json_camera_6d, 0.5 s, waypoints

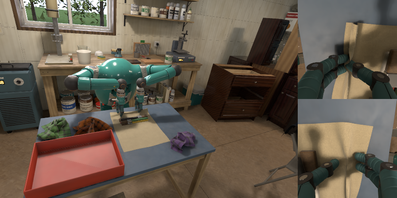R -213 104 1214, -12 87 48, -40 -48 78, 30, tips 0 -25 145, 12 22 146, -12 24 147. L -80 91 1271, -11 88 46, 40 46 -79, 0, tips 0 5 143, 12 -6 145, -12 -7 145. Base. Camera 689, 11 -88 -46
{"right": {"position": [-0.213, 0.104, 1.214], "rotation": [-0.910, 0.095, -0.404, -0.397, -0.485, 0.779], "gripper": 0.030, "thumb": [0.000, -0.025, 0.145], "index": [0.012, 0.022, 0.146], "middle": [-0.012, 0.024, 0.147]}, "left": {"position": [-0.080, 0.091, 1.271], "rotation": [0.911, -0.094, 0.401, 0.397, 0.464, -0.792], "gripper": 0.000, "thumb": [0.000, 0.005, 0.143], "index": [0.012, -0.006, 0.145], "middle": [-0.012, -0.007, 0.145]}, "base": [0.000, 0.000, 0.000]}

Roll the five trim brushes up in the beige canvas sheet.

{"right": {"position": [-0.213, 0.107, 1.213], "rotation": [-0.909, 0.096, -0.405, -0.397, -0.488, 0.777], "gripper": 0.014, "thumb": [0.000, -0.016, 0.145], "index": [0.012, 0.015, 0.146], "middle": [-0.012, 0.013, 0.147]}, "left": {"position": [-0.080, 0.091, 1.272], "rotation": [0.911, -0.094, 0.401, 0.397, 0.465, -0.792], "gripper": 0.000, "thumb": [0.000, -0.004, 0.139], "index": [0.012, 0.000, 0.142], "middle": [-0.012, 0.000, 0.142]}, "base": [0.000, 0.000, 0.000]}
